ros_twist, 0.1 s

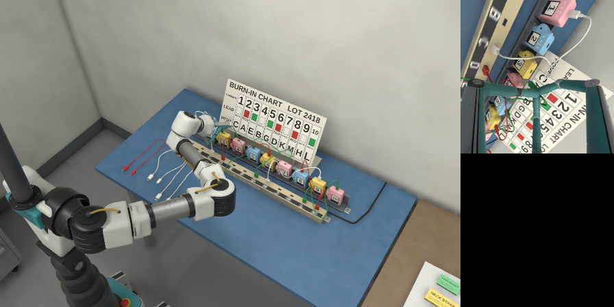R 779 -120 925, 72 -4 -69, 69 5 72, 0, tips 0 -2 165, 7 3 168, -7 3 168. Base. Camera -272 -955 2300, 52 40 -75, 57 -82 -4

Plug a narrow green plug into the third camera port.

twist: {linear: {x: 0.061, y: 0.017, z: -0.067}, angular: {x: 0.00, y: 0.00, z: 0.00}}
gripper: {position: 0.000}
thumb: {thumb_x: 0.000, thumb_y: 0.000, thumb_z: 0.000}
index: {index_x: 0.000, index_y: 0.000, index_z: 0.000}
middle: {middle_x: 0.000, middle_y: 0.000, middle_z: 0.000}
cmd_vel: {linear: {x: 0.000, y: 0.000}, angular: {z: 0.00}}
